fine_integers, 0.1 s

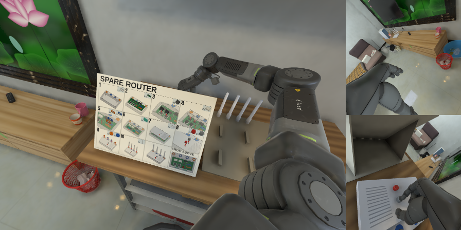R 487 -476 76, 0 0 -100, 52 85 0, 13, tips 15 27 125, 15 67 126, 6 43 74, -10 40 66, -21 39 60. L 297 417 327, 0 0 -100, -98 -17 0, 96, tips 15 12 123, 21 -106 124, 4 -106 125, -13 -107 122, -28 -104 102. Base. Head -39 40. Camera 112 -54 529, 52 -48 -71, -63 -77 7
48662,-47622,7638,8517,30235,-1,1308,1523,2718,12457,1543,6717,12580,613,4335,7430,-972,3979,6620,-2142,3907,5981,29657,41735,32747,-24064,20190,-48,9600,1508,1200,12308,2108,-10566,12423,400,-10620,12530,-1252,-10690,12154,-2812,-10438,10221,0,0,0,-6864,7004

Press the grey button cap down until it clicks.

48624,-47625,6399,8516,30241,-5,1297,1537,2683,12456,1534,6771,12585,612,4350,7365,-976,3971,6623,-2103,3916,5930,29659,41747,32718,-24064,20190,-53,9600,1508,1200,12309,2108,-10566,12423,400,-10620,12530,-1252,-10690,12154,-2812,-10438,10221,-6,5,2,-6858,7002
